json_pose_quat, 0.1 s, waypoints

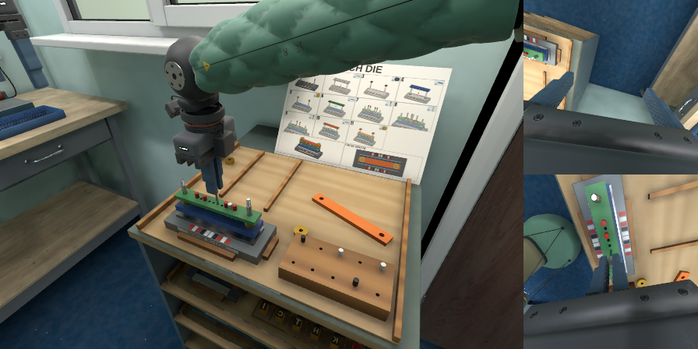R 646 69 135, 0 0 -100, 100 -9 0, 7. L 589 404 324, 0 0 -100, 0 100 0, 110. Base. Camera 309 -171 431, 76 32 -56, 37 -93 -3
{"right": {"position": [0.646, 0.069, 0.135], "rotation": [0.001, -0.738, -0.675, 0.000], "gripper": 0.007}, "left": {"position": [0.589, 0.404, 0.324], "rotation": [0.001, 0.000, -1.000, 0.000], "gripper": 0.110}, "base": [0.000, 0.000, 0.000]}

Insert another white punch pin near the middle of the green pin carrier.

{"right": {"position": [0.647, 0.070, 0.120], "rotation": [0.001, -0.740, -0.673, -0.001], "gripper": 0.000}, "left": {"rotation": [0.000, 0.000, -1.000, 0.000]}, "base": [0.000, 0.000, 0.001]}
